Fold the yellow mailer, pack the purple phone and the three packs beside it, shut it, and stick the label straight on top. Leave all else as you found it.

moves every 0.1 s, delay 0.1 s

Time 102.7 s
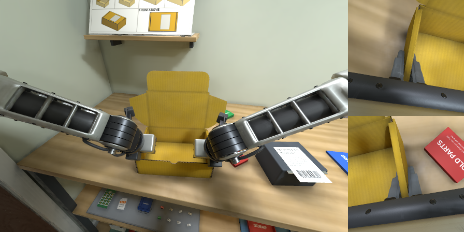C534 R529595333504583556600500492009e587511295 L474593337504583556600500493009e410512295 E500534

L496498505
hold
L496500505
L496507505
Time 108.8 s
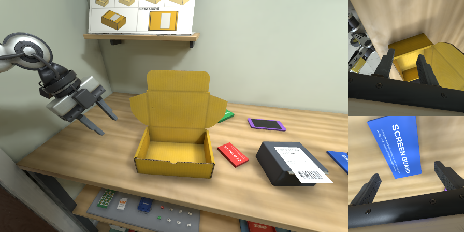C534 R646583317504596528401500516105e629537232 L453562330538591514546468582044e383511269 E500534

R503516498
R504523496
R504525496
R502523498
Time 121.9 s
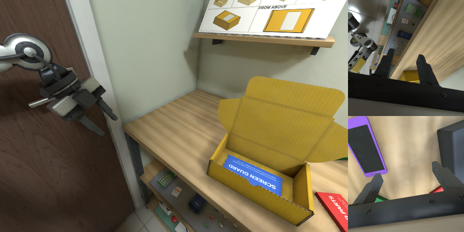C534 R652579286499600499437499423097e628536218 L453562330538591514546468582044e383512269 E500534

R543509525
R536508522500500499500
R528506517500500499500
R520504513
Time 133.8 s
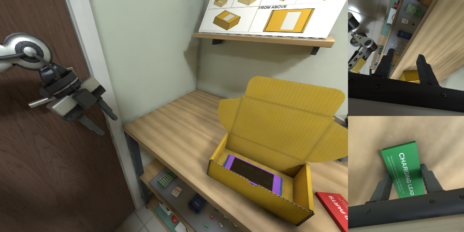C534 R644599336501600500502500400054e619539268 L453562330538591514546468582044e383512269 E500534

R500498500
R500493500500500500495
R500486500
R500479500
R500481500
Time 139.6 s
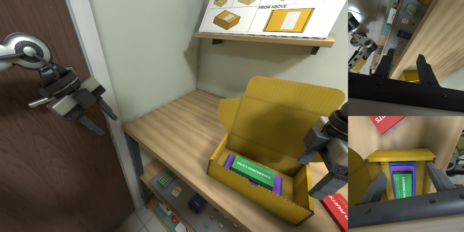C534 R578574296500600501463501407079e628533245 L453562330538591514546468582044e383512269 E500534

R518501490500471499505
R516501491500471500500
R515502492499471500497
R515502494499471500500
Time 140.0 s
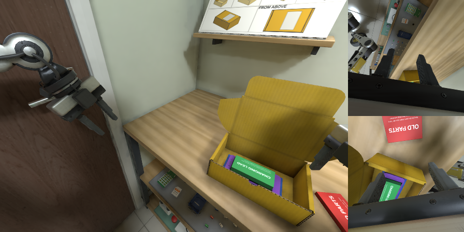C534 R586574291500600501505501400084e629533234 L453562330538591514546468582044e383512269 E500534

R515503496500471500500
R514504497500471500500
R514505497500471500500
R513506498500471500500
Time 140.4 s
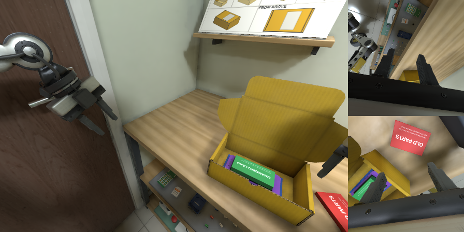C534 R592575288500600500546500411081e629533228 L453562330538591514546468582044e383512269 E500534

R513507500500471500500e499504492 Le500500500
R512508501500470499500
R512509502500470500500
R512510502500471500500
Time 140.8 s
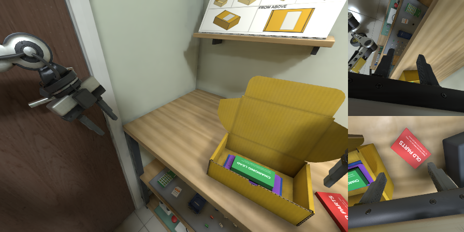C534 R598578288500600500580500440081e629534224 L453562330538591514546468582044e383512269 E500534

R511509503500472500500
R511508502500474500500
R509507502500477500500
R505505501500486500500
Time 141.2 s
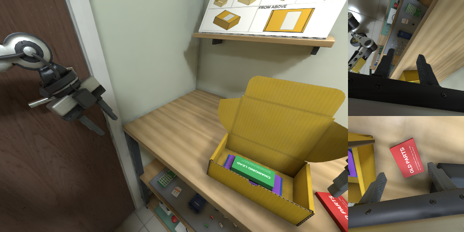C534 R603582289500600500597500477081e629534222 L453562330538591514546468582044e383512269 E500534

hold
R500500500
hold
R500501500
R499507500
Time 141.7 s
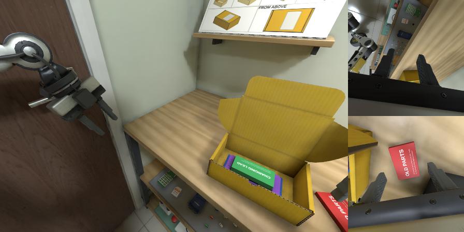C534 R604584289500600500599500489081e629534222 L453562330538591514546468582044e383512269 E500534

R498515499
R498522499501500499500
R499525500
R499522500
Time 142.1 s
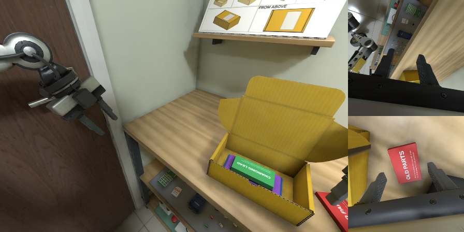C534 R604589289500600500599500489081e629534221 L453562330538591514546468582044e383512269 E500534

R500517500
R500512500
R500509500
hold
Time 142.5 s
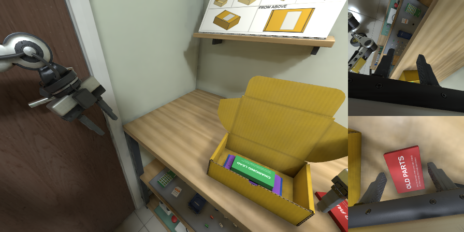C534 R603597289501600501599500489081e629533222 L453562330538591514546468582044e383512269 E500534

R500501500
R500500500
R500500500500500500473
hold
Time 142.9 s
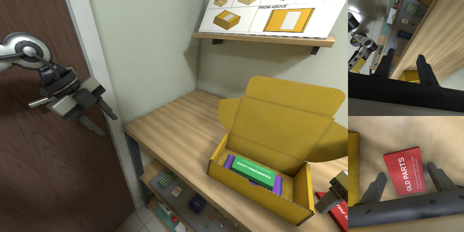C534 R603598289500600501599500489081e629533222 L453562330538591514546468582044e383512269 E500534

hold
hold
R500498500
R500493500500500500495
R500486500
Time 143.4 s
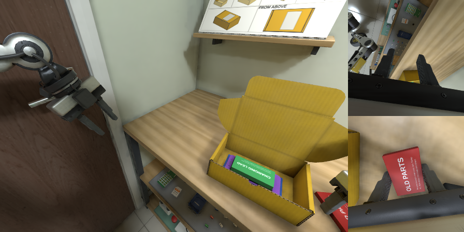C534 R603598289500600501599500489058e629533222 L453562330538591514546468582044e383512269 E500534

R500479500
R500481500e501503499
Re501503500
R500498500
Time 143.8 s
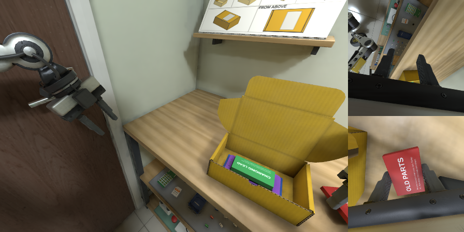C534 R603591289500600501599500489058e629534221 L453562330538591514546468582044e383512269 E500534

hold
hold
R499490500500503500500
R497479499500508500500
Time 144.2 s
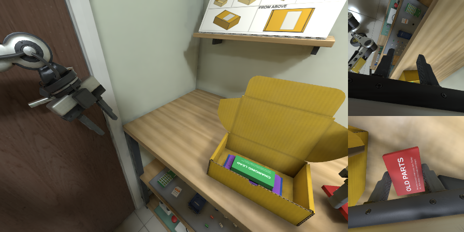C534 R603590289500600500599500489058e629534221 L453562330538591514546468582044e383511269 E500534

R493478498500517500500
R490482498500525500500
R488486498499529500500
R488488498499529501500
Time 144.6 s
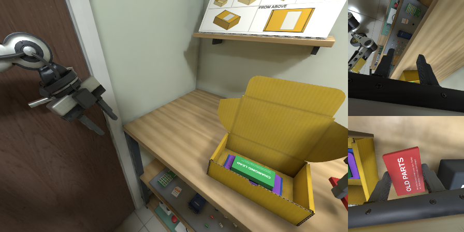C534 R600581289501600501592500461058e629534222 L453562330538591514546468582044e383512269 E500534

R488490499500529500500
R488491499500529500500
R488492500500529500500
R487493501500530500500
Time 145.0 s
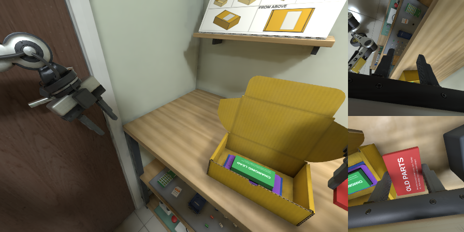C534 R595577288501600500567500426058e629533225 L453562330538591514546468582044e383512269 E500534

R486494503500530500500
R486496504500529500500
R486497505500529501500
R486497506500529501500
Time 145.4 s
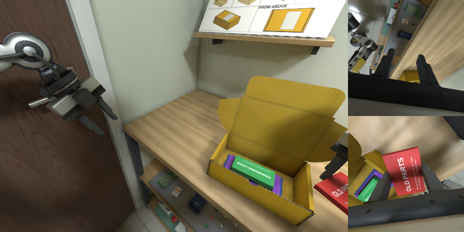C534 R589575289501600500529500404058e629533231 L453562330538591514546468582044e383511269 E500534

R485498507500529500500
R484499508500529500500
R482499511501530500500
R479499514501529500500e496495528 Le500500500
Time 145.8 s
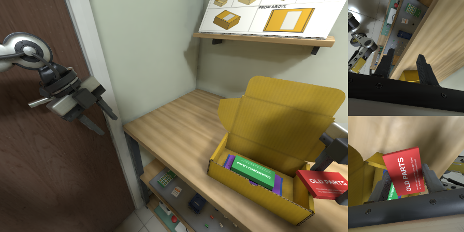C534 R582574293500600499486499401058e629533239 L453562330538591514546468582044e383511269 E500534

R473500520500528500500
R468500527500526500500
R464502532500518500500
R463504534500511500500
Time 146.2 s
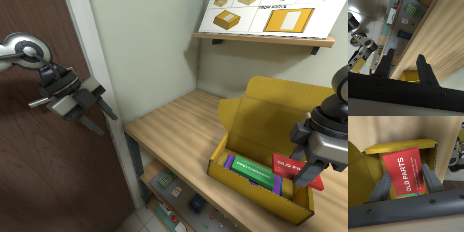C534 R570574302501600499449500414058e625531255 L453562330538591514546468582044e383512269 E500534

R471516528501506500500
R481529519501503501500
R491531509
R497526503
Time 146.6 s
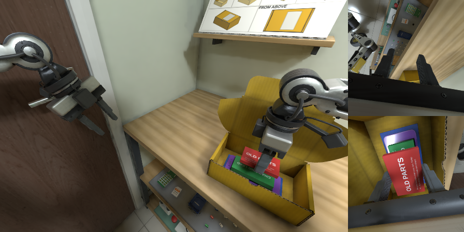C534 R559582313500600499442499419058e618533271 L453562330538591514546468582044e383512269 E500534

R500518500
R501512499500500499514
R501506499500501499512
R500502500500500500500
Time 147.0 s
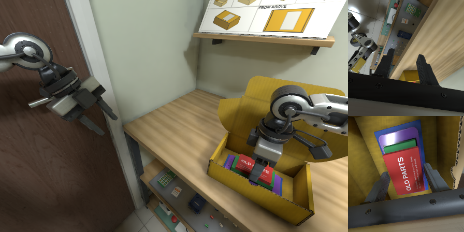C534 R559589313501600499442500419072e617536272 L453562330538591514546468582044e383512269 E500534

hold
hold
hold
R500488500
R499476500500499500500
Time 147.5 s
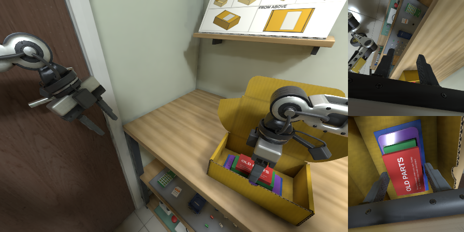C534 R559590313500600500442500419070e617536272 L453562330538591514546468582044e383512269 E500534

R494467501500492500500e496485506 Le500500500
R489466503500484500503
R484475505500477500500
R481488506500472500496
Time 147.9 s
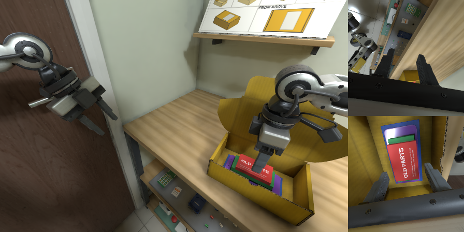C534 R556577314500600500452500412072e616531274 L453562330538591514546468582044e383512269 E500534

R479495506500470500500
R479497506500470500500
R479498506500470500500
R480498506500471500500
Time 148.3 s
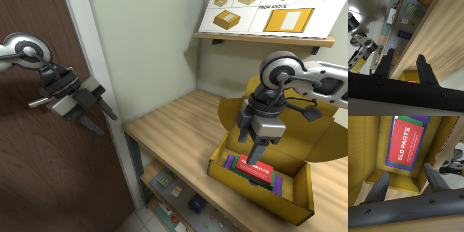C534 R548573316500600500493500400068e610530281 L453562330538591514546468582044e383512269 E500534

R482498506500475500500
R486499504500480500503
R493500502500489500500
R498500501500496500495
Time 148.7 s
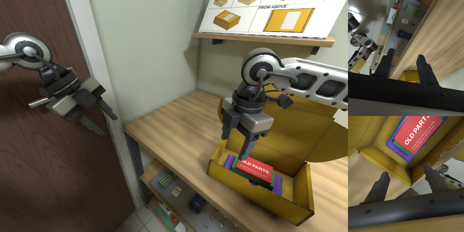C534 R540573319501600500531500405071e604530287 L453562330538591514546468582044e383512269 E500534

hold
R500500500
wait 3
B500500499
B498500493
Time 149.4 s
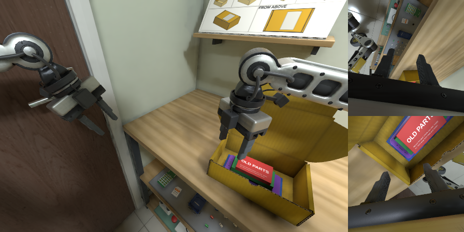C534 R540573319501600500534500406066e603530288 L453562330538591514546468582044e383512269 E500534

B495500481
B491500467
R501500499 L501500500 B488501454
L501500500 B485501443
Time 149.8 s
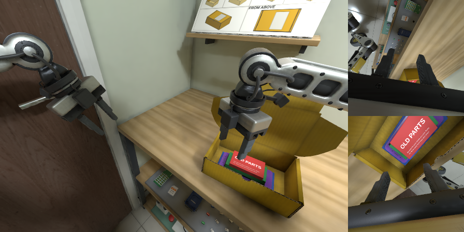C534 R540573319501600500534500406066e603530288 L453562330538591514546468582044e383512269 E500534

R501500500500501500500 L501500500 B483501435
B481501430
B480501426
B480501425
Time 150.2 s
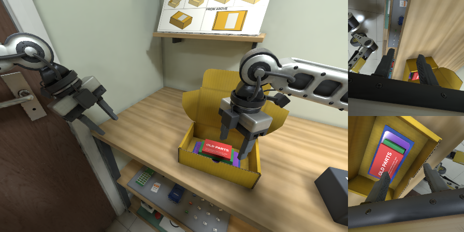C534 R540573319501600500533500406066e603530287 L453562330538591514546468582044e383512269 E500534

B481501427
B482501432
B484501439
B486501449
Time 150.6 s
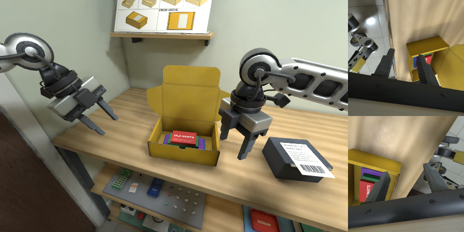C534 R540573319501600500533500406066e603530287 L453562330538591514546468582044e383512269 E500534

R499500500 B489501460
B493500473
L499500500 B497500487
R499500501 L499500500
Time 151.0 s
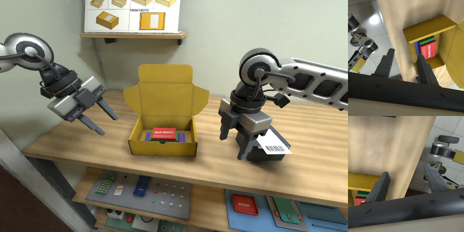C534 R540573319501600500533500406066e604530287 L453562330538591514546468582044e384512270 E500534

hold
hold
hold
R499494508500502503504
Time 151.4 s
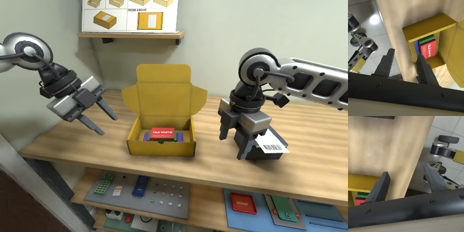C534 R540573319501600500533500406066e603530288 L453562330538591514546468582044e383512269 E500534

R497487518500504506503 L499499501499499500500
R496480529500505510500 L495494507496495498500
R495475536501507513500 L490487515491491496500
R494472541501508514500 L485480523486485494500
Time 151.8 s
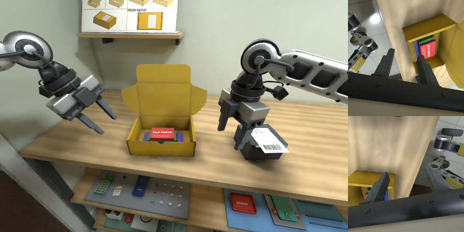C534 R539567326492600500529502404069e602529289 L452561331539591513543469585044e384511269 E500534

R494470542501508515504 L481474530483481493503
R494469543501509515500 L481471535483480493500
R495470543501509514500 L485471539485482493515
R494471543501509514500 L494474545491487494500
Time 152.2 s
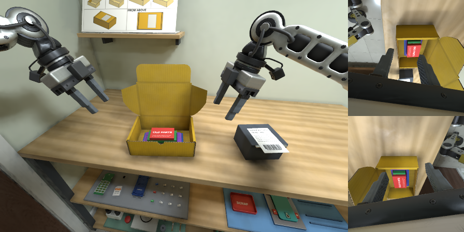C534 R537556342473596503517507402073e597527292 L446552342545589504522485596047e390509277 E500534

R494471541501508514504 L502479548498492495510
R496475535501507512500 L508484543503496497500
R497481527501505509500 L508488535505499498505
R497487518501504507500 L506492526505500499500
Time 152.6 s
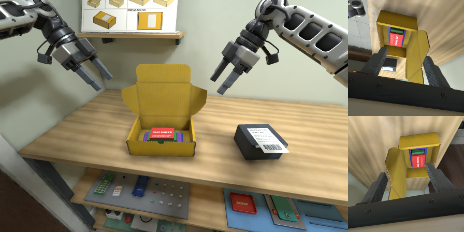C534 R534543361453588508501510401077e588523297 L445541362552585503504494600072e406508290 E500534

R498491512501503504500 L504496517
R499495507501502502500 L502498508502500500500
L501499503
hold
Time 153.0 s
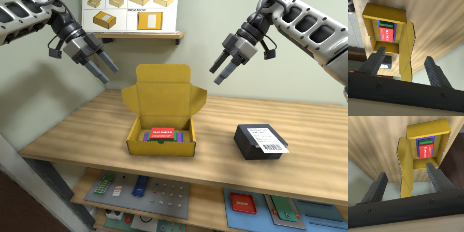C534 R533538367447584511497511401077e583521299 L447539370553584506504490599077e416510296 E500534

hold
hold
hold
L499500500
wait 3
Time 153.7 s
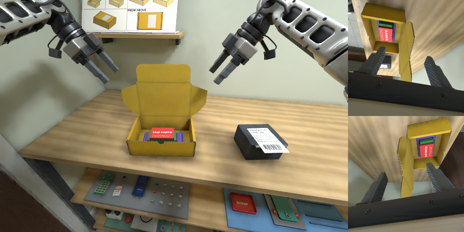C534 R533538367447584512496511401077e584521299 L447538370553584507504489599077e416510296 E500534

R500502500 L500502500
R500509500e500507500 L500509500e500506499
R500518500e500516500 L500518500e500515499
R500524500e501522500 L500523500e499521499
R500525500e501523500 L500524500e497522499
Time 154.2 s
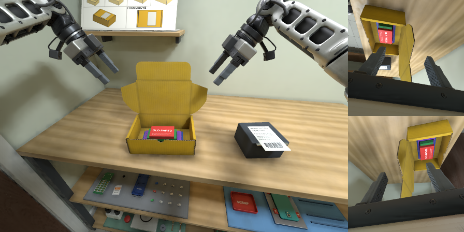C534 R533539367448584512496511401077e584522299 L447539370553584507504489599077e416509296 E500534

R500522499e501521500 L500523500e498521499
R500518500e499518500 L500519500e501519500
R500510500e497513501 L500511500e504516501
hold
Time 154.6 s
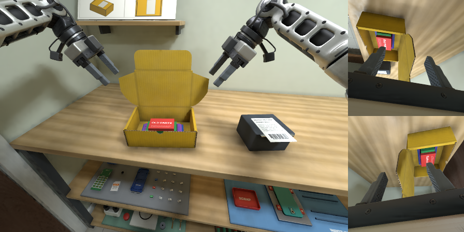C534 R533540367447584512496511401077e584522298 L447540370553584507504489599077e415509296 E500534

hold
hold
hold
hold
